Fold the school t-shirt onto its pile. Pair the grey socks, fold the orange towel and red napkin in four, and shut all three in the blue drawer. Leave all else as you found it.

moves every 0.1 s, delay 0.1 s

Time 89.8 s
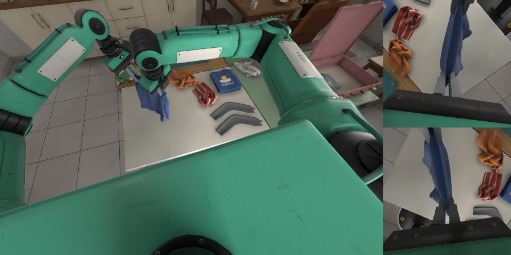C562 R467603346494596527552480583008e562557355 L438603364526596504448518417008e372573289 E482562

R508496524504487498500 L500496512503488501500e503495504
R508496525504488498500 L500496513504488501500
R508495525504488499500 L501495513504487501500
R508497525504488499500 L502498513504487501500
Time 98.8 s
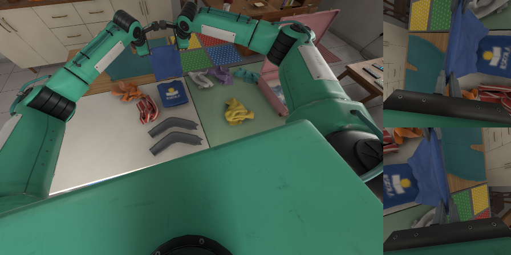C563 R475606428464580549478442578008e574561353 L442606418504580560522558422008e397576304 E482562

R496510516502500501500e485505502 L495511516
R495511515502500501500 L495511515502499501500
R496513515502500500500 L495511515502499501500
R496513514502500500500 L496513514
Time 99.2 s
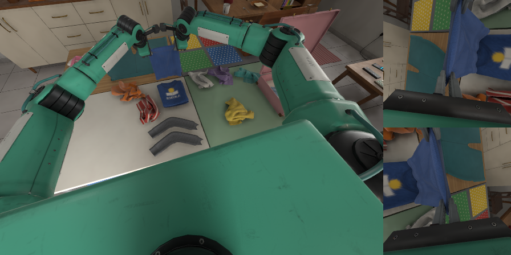C563 R473611436464578551478440577008e569564353 L440611426503578562522560423008e402577306 E482562

R497515511502500500500 L496516510502500500500
R498518504 L498517504
R500518498 L499518498
R502515491501500500500 L501516491
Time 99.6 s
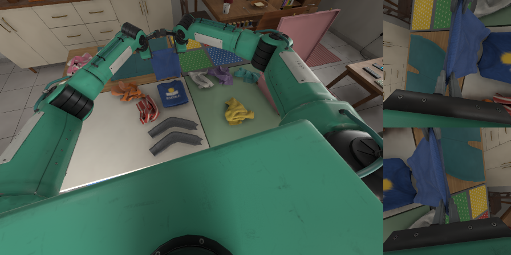C563 R472618440464577552478439576008e566567353 L439618430504577563521561424008e406579307 E482562

R504512485 L503512485
R505508481501500500500 L504507480501500500500e487508493
R506505478501500501500 L505505478502500500500
R505503478502500501500e514500498 L505503478
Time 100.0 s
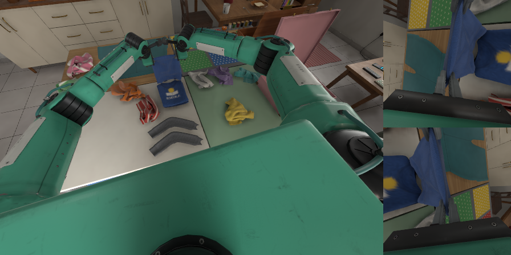C563 R474624434463577553479438575008e572571352 L441624424503576564521562425008e399584303 E482562

R505502479502500500500e512500498 L505502478502500501500
R506503479502500500500 L505504478
R505506479502500500500 L505506479502500500500
R505508481502500501500 L505508481502500500500
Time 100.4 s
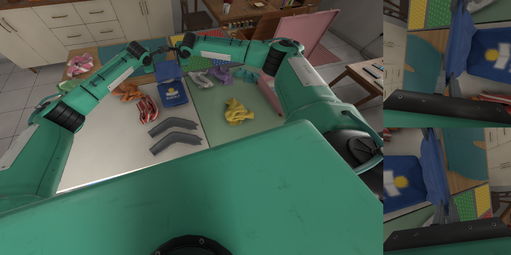C563 R476626425463575555479435573008e579572350 L443626415502575566521565426008e393589298 E482562

R505510481502500501500 L505510481502500500500
R505511482502500500500 L504511482502500501500
R505511483502500500500 L504512482502500501500
R505512483502500501500 L504511483503499500500
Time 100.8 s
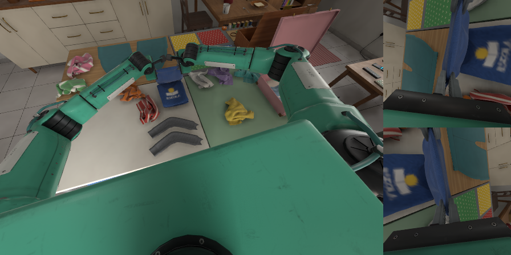C562 R479631417462573557480433572008e585575348 L446631407502573569520567428008e389594294 E482562

R504513483503500501500 L504512483
R504513483503500500500 L504513483502500501500
R504513483502500500500 L504514483503500501500
R504514484502500500500 L503513484503500500500
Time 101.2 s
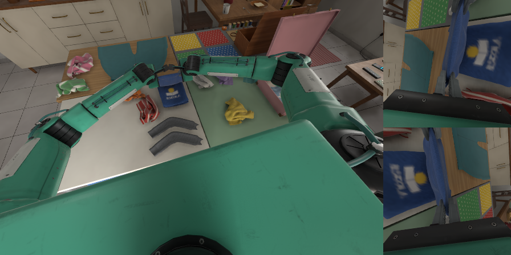C562 R481637410462570560481430569008e588580346 L447637400501570571520569431008e387599289 E482562

R503514485503500501500 L503514485502500500500
R504514485503500501500 L504514485502500501500
R504514485 L504514484503500501500
R504514485502500500500e503510495 L503514484
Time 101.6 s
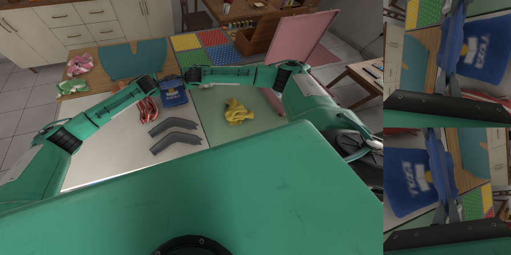C562 R482644404461568562481428567008e591586343 L449644394500568573519572433008e386605284 E482562

R504515484503500500500e504509495 L503515485502500500500
R504514484503500501500 L504515485502500501500
R504515485502500501500 L504514484503500501500
R504514486502500500500 L504514484e499509491
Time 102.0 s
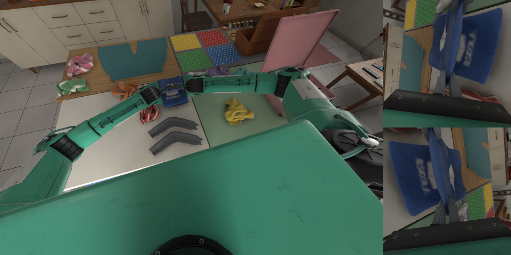C562 R484651397460565564482426564008e594591340 L451651388500566575518574435008e385610280 E482562

R504514485502500500500 L503514485502500500500e499508492
R504513487502500501500 L502513487502500500500
R503510489 L502510489502500500500
R502507491501500500500 L502507492
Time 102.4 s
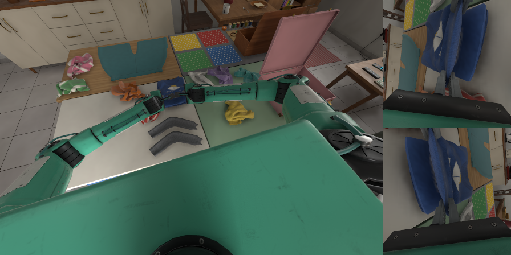C562 R486657392460564566483424563008e595594338 L452657383500564577518576437008e385613277 E482562

R501505494 L501504494
R501502496501500500500 L501502496
hold
R500499499
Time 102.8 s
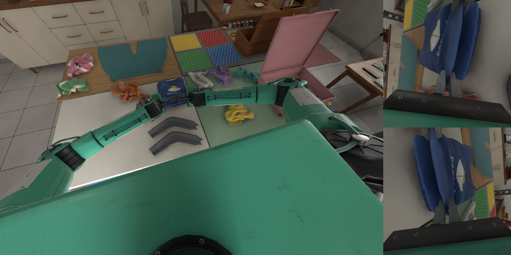C562 R486659390460563566483423562008e596597336 L453659380500563578518576438008e385615275 E482562

hold
hold
hold
R500498499500500500514 L499498499501500501514
hold
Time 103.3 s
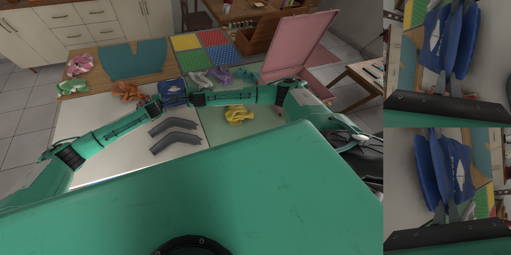C562 R486659390459563566483423562018e596597336 L453659380500563578517577438020e385615275 E482562

L500499499
hold
hold
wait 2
R501498496500500500503 L501497495500500500503
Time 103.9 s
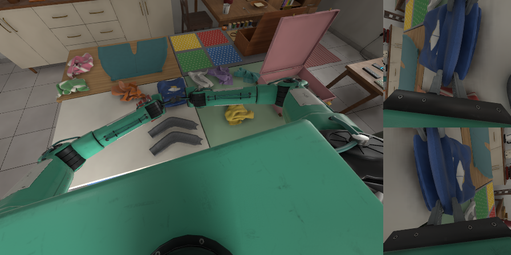C562 R486659390459563566483423562022e596597336 L453659380499563578517577438022e385615275 E482562

R503496492500500500506 L502495491500500500506
R505493487 L502493487
R507490484500500500505 L503491483500500499505
R508487481 L503488479
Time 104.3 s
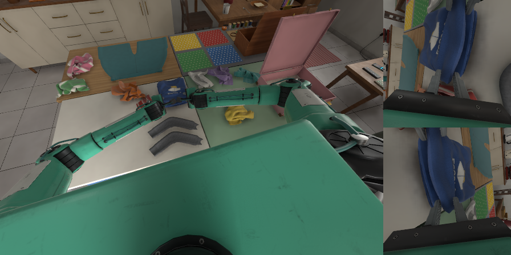C562 R489657385459563566483423562033e599596335 L454657375500563578517577438033e383615273 E482562

R507485478499500500504 L503484477499499500504
R507482479496502499500 L502481478496498500500
R506480481492503498503 L500480479492498498500
R505481483489504497500 L499481481489497497500
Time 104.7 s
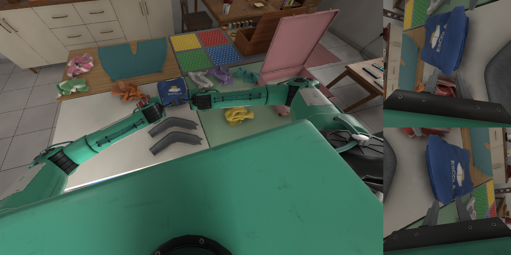C562 R491650377461566564483426566040e603594334 L455650367499566575519574435037e381615271 E482562

R505484483487505496500e497483510 L498484481487496497503e497487509
R505489481485506496500 L498489480486495497500
R505495480485507497500 L497494480486495497500
R505499480486507497500 L496499479486495497500
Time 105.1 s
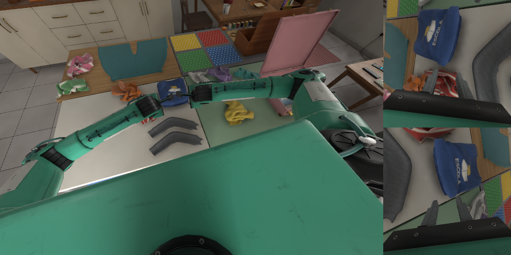C562 R494645370470580552486442580040e603587337 L455645358498579561527559424040e379610274 E482562

R505500481486507496500 L494500478486494496500
R504502480486508496500 L493502478486493496500
R503503479487508496500 L492503479487493497500
R502503480487508496500 L491503479487493497500
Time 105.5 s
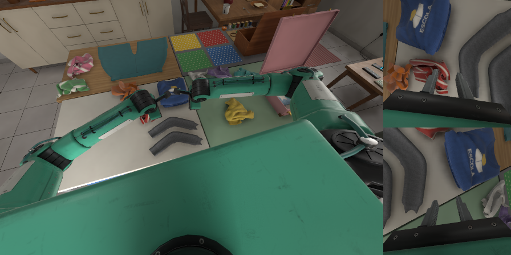C562 R496646361480591537494461592040e601587339 L452645349498590543537540416040e378610273 E482562

R501503480487509496500 L490503479487492497500
R501505480487509496500 L489505479487492497500
R501506481488509496500 L489506480487491497500
R500507481488510495500 L488507481487491497500
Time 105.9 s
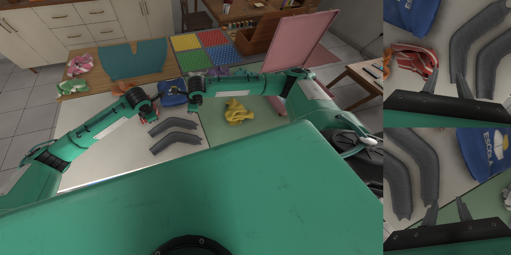C562 R497648352490598519506482598040e595589340 L447648339499598521551519416040e377611270 E482562

R499508482488509495500 L487508482487491498500
R499508485490508496500e489504503 L488508484488492499500
R500507487492507497500 L490507487491493499500
R500505490494505497500 L492506491494495499500
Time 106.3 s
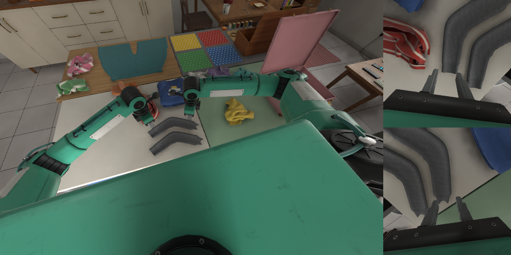C562 R497652345498600504518497598040e591591341 L442651333500600504561503421040e375612267 E482562

R500503493496503498500 L495504493495497500500
R500502496498502499500 L498501496497498500500
L500500498
hold
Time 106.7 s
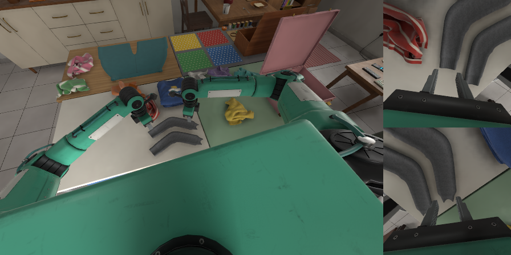C562 R497653344500600500521500598040e590592341 L441653331500600499564499423040e375613267 E482562

L500499499
hold
R500502499 L500502499
R500506499 L500506499
R501510499 L501510500
R501512499 L501513500
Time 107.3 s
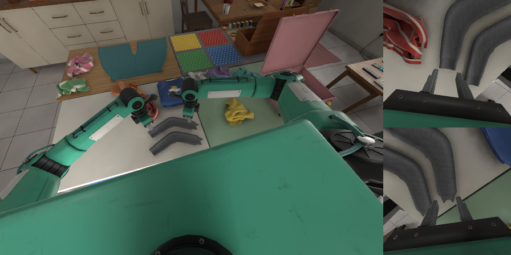C562 R497655344500600500521500598040e590593341 L441654331500600500564499423040e375613266 E482562

R501516499 L501517499
R502519499 L501520499
R502521499 L502521499501499500500
R502520499 L502520499
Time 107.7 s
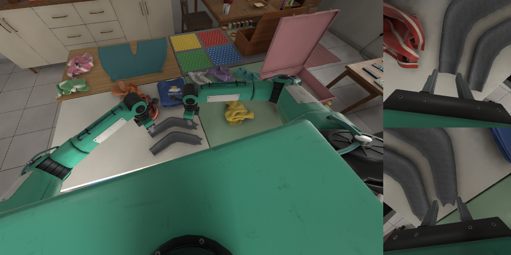C562 R498663344500600500521500598040e590597339 L441663331500600500564499423040e377617264 E482562

R501517499 L501517499
R501514499 L501515499500500500497
R501511499 L500511499500500500497
R501507499 L500507499
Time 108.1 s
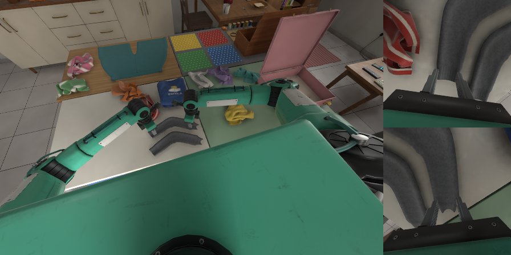C562 R498671344500600500521500598040e589600338 L442671331500600500565500424037e378619263 E482562

R501503499
L500500499
hold
hold
